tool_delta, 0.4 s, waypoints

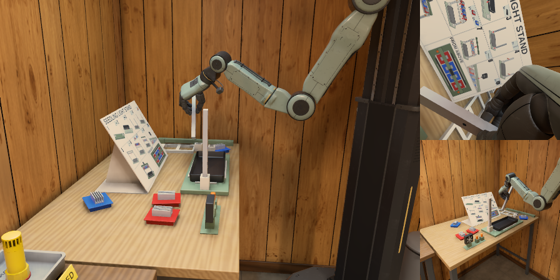R -68 250 1375, 5 82 57, -100 8 -3, 11, tips 20 40 148, 27 70 150, 5 70 149, -16 69 145. Base. Camera 489, 0 27 96, 100 -1 0

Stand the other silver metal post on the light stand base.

R474452505501459504489t499513496i500491497m500496498r500498499 B500500500
